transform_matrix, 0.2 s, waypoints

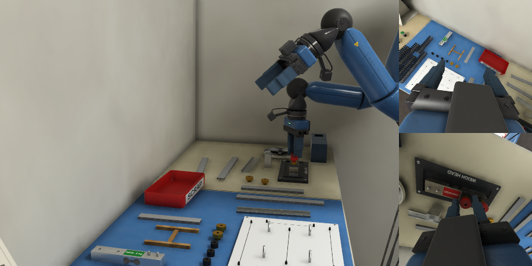R 460 -61 76, 0 0 -100, -57 82 0, 33. L 479 409 362, 68 33 -66, 43 -90 0, 94. Base. Camera 268 1574 497, 31 -93 -21, -95 -31 0
right matrix: -0.822 -0.569 -0.003 0.460 -0.569 0.822 0.001 -0.061 0.001 0.002 -1.000 0.076; gripper: 0.033
left matrix: 0.594 0.435 0.677 0.479 0.286 -0.901 0.327 0.409 0.752 -0.001 -0.659 0.362; gripper: 0.094
base: 0.000 0.000 0.000

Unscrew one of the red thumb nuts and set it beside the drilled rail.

right matrix: -0.822 -0.569 -0.003 0.460 -0.569 0.822 0.001 -0.061 0.002 0.002 -1.000 0.077; gripper: 0.000
